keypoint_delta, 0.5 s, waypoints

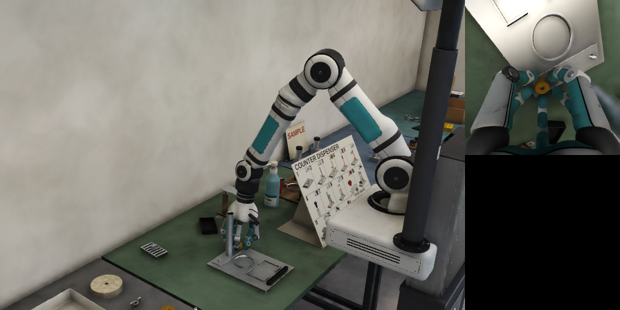R 48 910 1509, -10 99 -13, -88 -3 48, 38, tips 0 -27 146, 26 -8 146, 16 21 146, -16 22 147, -26 -8 146. Base. Camera 943, 1 37 93, 100 -3 0

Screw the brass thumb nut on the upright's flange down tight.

R500500500496502520506498480t500506500i494502500m496495500r503495500l505501500 B500500500
